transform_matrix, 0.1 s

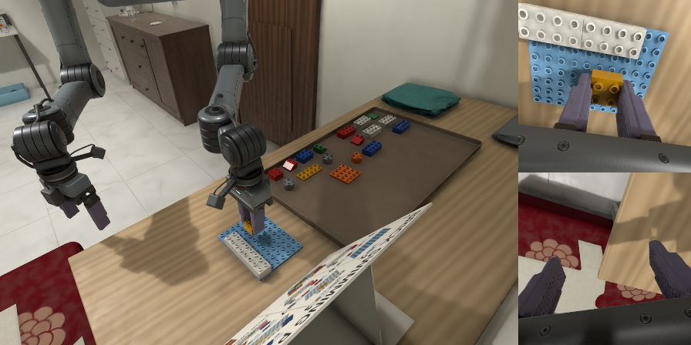R 483 -180 78, 0 0 -100, 50 87 -1, 94. L 547 205 57, 0 0 -100, -83 -56 0, 30. Base. Camera 1018 210 560, -79 3 -61, 10 99 -7
right matrix: -0.866 0.500 -0.004 0.483 0.500 0.866 -0.004 -0.180 0.002 -0.006 -1.000 0.078; gripper: 0.094
left matrix: 0.557 -0.831 0.002 0.547 -0.831 -0.557 0.001 0.205 0.000 -0.002 -1.000 0.057; gripper: 0.030
base: 0.000 0.000 0.000

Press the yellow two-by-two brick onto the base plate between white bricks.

left matrix: 0.557 -0.830 0.001 0.546 -0.830 -0.557 0.001 0.206 0.000 -0.002 -1.000 0.057; gripper: 0.020
